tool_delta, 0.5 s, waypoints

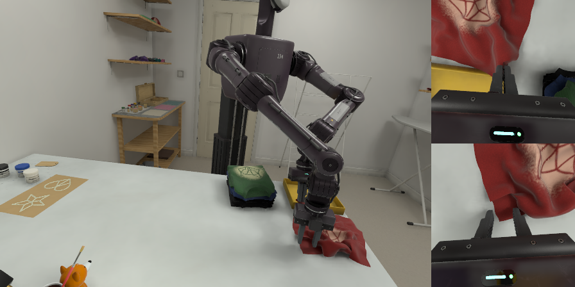R 335 517 564, 1 100 0, 97 -1 -25, 34. L 378 481 753, 0 97 -23, -100 1 5, 2. Base. Camera 548, 2 34 94, 100 -7 0

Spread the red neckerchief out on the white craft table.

R501500503501499479500 L500500500500500499502 B500500500
